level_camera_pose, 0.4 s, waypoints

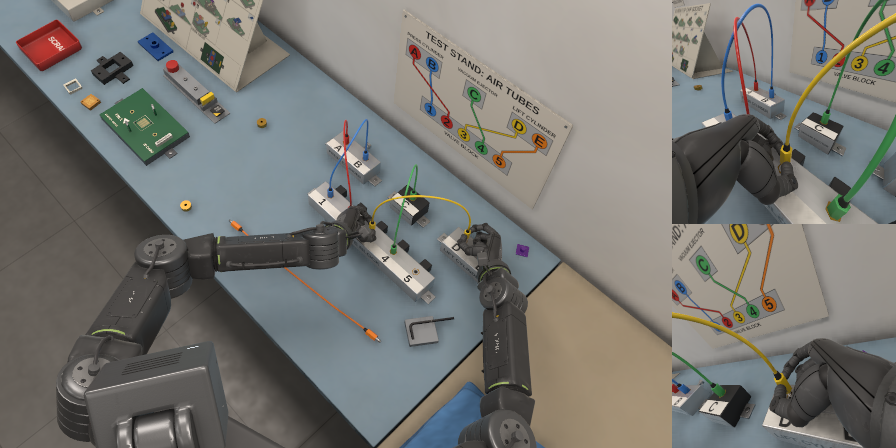R 262 1171 674, -64 41 65, 73 6 68, 2, tips 15 29 91, 17 49 91, 5 37 52, -8 36 47, -18 35 42. L 69 1183 694, 68 73 10, 20 -5 -98, 3, tips 14 -28 90, 16 -49 91, 5 -37 54, -9 -36 48, -19 -35 44. Base. Camera 1235, -1 86 51, 100 1 0
R566793419436541565573506568002t500500500i500500500m500500500r500500500l500500500 L517796423568573510520495402003t500500500i500500500m500500500r500500500l500500500 B500500500

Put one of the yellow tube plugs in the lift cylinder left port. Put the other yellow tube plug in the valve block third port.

R565795419436541565573507568000t501508497i501493496m500500502r500500501l500500501 L517798424567573510520495402000t501497499i501503498r500500499l501500500 B499500500
